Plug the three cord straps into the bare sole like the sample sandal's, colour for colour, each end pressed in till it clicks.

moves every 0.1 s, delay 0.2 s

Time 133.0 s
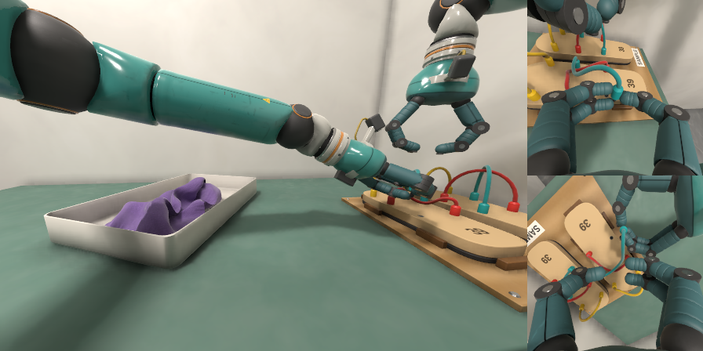C512 R572511329489599493414494550024t500479630i512520630m488520631e615452268 L563526322588546491499483401006t500514629i512490631m488491630e442484303

R490506492493528509500
R486512489494524507500
R485513490496514504500
R488513492
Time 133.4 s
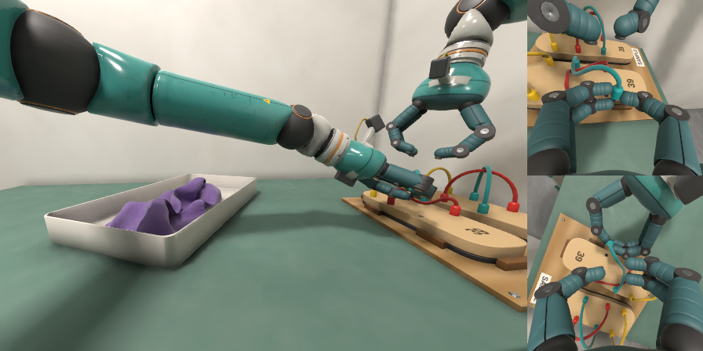C512 R568512326472595491445492583024t500479630i512520630m488520631e618453265 L563526322588546491499483401006t500514629i512490631m488491630e442485303

R492508495
hold
hold
hold
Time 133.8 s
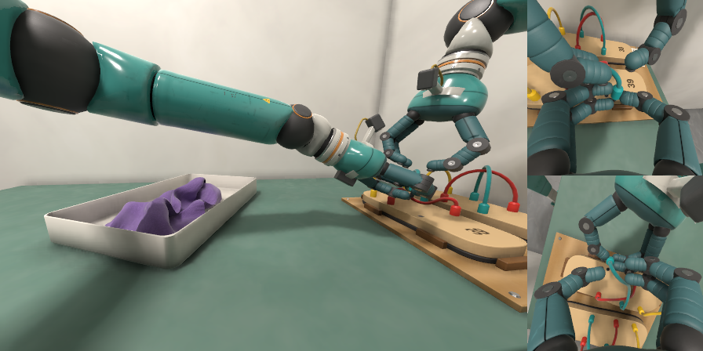C512 R564517323469595491453493588024t500479630i512520630m488520631e619454264 L563526322588546491499484401006t500514629i512490631m488491630e442484303

hold
R502504500501497500500
R504507499501495500500t500505500i500496500m500496500
R503509498500496500500t500506500i500495500m500495500
R500509498500498500500i500495500m500495500
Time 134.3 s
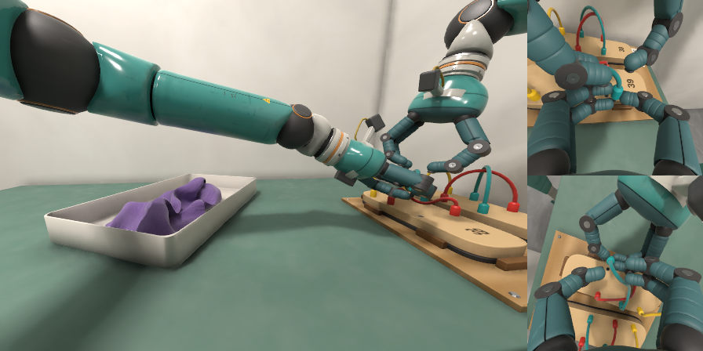C512 R565518323469595491450492586024t500479630i512520630m488520631e619454264 L563526322588546491499484401006t500514629i512490631m488491630e442484303

R498507499t500503500i500495500m500495500
R498505500t500503500i500495500m500495500
Ri500495500m500495500
Rt500503500i500495500m500495500
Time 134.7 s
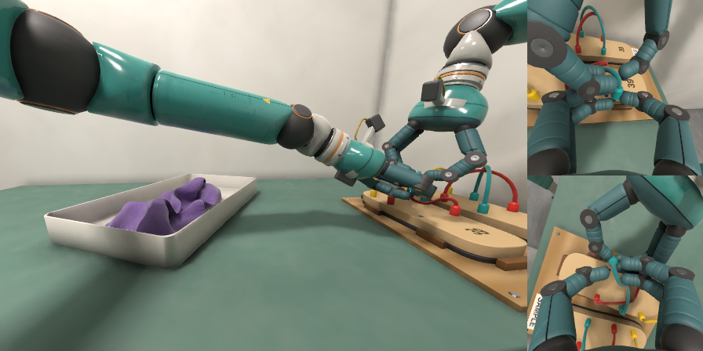C512 R565521322469595490448492585012t500485630i512514631m488514631e620456264 L563526322588546491499484401006t500514629i512490631m488491630e442485303

Rt500504500i500495500m500495500
Rt500504500i500495500m500495500
Rt500504500i500495500m500495500
Rt500504500i500495500m500495500
